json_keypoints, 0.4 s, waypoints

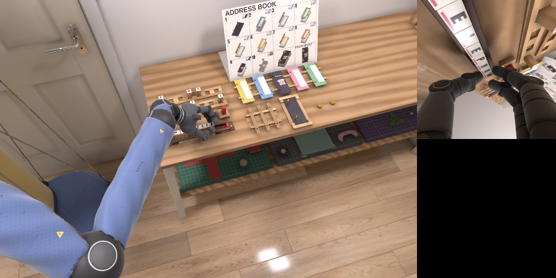R 805 -43 58, 65 14 -75, 25 89 38, 13, tips 0 -18 176, 15 20 178, -15 14 176. Base. Camera 667 -684 1067, 10 50 -86, 98 -22 -2
{"arm": {"points": [727.5, -59.7, 148.4, 800.9, -57.3, 52.1, 809.2, -27.8, 64.8], "thumb": [0.0, -18.4, 175.9], "index": [15.2, 20.2, 178.0], "middle": [-15.2, 14.2, 175.7]}, "base": [0.0, 0.0, 0.000]}

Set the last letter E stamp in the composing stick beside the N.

{"arm": {"points": [735.9, -43.0, 185.7, 807.3, -48.4, 86.0, 819.9, -3.2, 105.5], "thumb": [0.0, -27.4, 176.9], "index": [15.2, 27.0, 178.1], "middle": [-15.2, 25.4, 177.9]}, "base": [-0.1, 0.4, 0.000]}
